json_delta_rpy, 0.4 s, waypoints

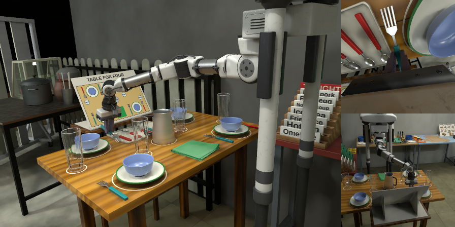R 911 221 799, 24 0 -97, 0 100 0, 13. Base. Camera -231 838 1216, 71 -65 -27, -68 -73 -5

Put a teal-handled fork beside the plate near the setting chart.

{"arm": {"position": {"x": -0.3, "y": 0.5, "z": -39.3}, "rotation": {"roll": 0.2, "pitch": -0.1, "yaw": 1.2}, "grip": 0.00}, "base": {"forward": 0.0, "left": 0.1, "turn_left": 0.0}}
